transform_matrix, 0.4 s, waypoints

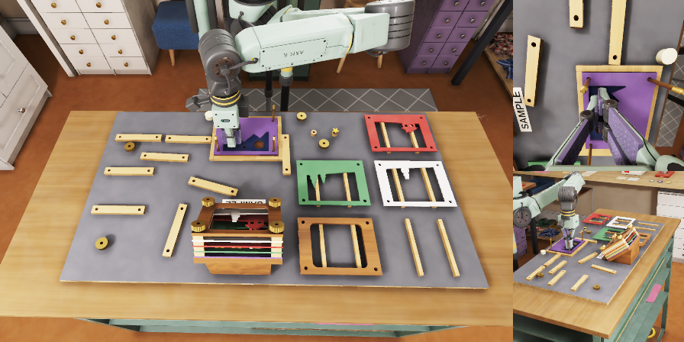R 529 -131 909, 0 0 -100, -97 24 0, 0. Base. Camera 997 -160 1508, -52 10 -85, 22 98 -2
matrix: -0.237 -0.972 0.002 0.529 -0.972 0.237 -0.003 -0.131 0.002 -0.003 -1.000 0.909; gripper: 0.000
base: 0.000 0.000 0.000

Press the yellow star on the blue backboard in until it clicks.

matrix: -0.238 -0.971 0.002 0.530 -0.971 0.238 -0.002 -0.131 0.001 -0.002 -1.000 0.897
